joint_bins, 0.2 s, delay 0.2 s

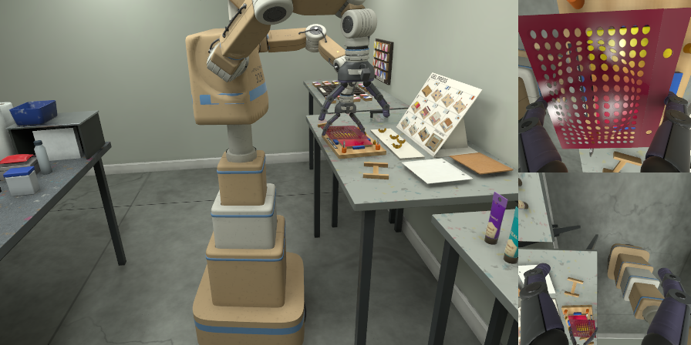R joints 142 43 -141 89 -81 35 -64, 393 -431 1129, -1 0 -100, -99 -12 1, 126, tips 0 -87 138, 0 87 138. L joints 96 11 -126 74 -57 18 -14, 436 183 878, -6 -3 -100, 98 18 -7, 126, tips 0 89 136, 0 -87 137. Torso joints 556. Base. Camera 251 -1444 1412, -11 91 -40, 99 10 -6

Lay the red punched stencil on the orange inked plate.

128 128 128 128 128 128 128 255 128 128 128 128 128 128 128 128 128 128 128 128 128 255 128 128 128 128 128 128 128 128 128 128
